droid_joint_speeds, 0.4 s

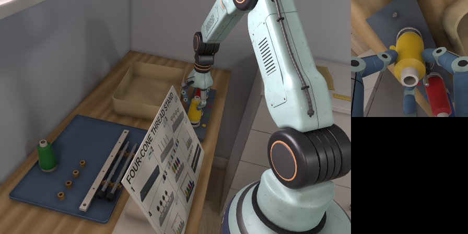R joints 58 40 98 6 39 -4, 263 -452 125, -1 -1 -100, 51 -86 0, 38, tips 0 -27 146, 24 13 146, -23 14 146. Torso joints 305. Base. Camera 185 462 751, 13 -78 -61, -96 -24 10

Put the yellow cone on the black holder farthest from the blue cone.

[0.00, 0.05, 0.00, 0.01, -0.05, 0.00, 0.82, 0.000, -0.030, 0.010, 0.036, 0.024, 0.015, -0.034, 0.022, 0.014, 0.000, 0.000, 0.000, 0.000]
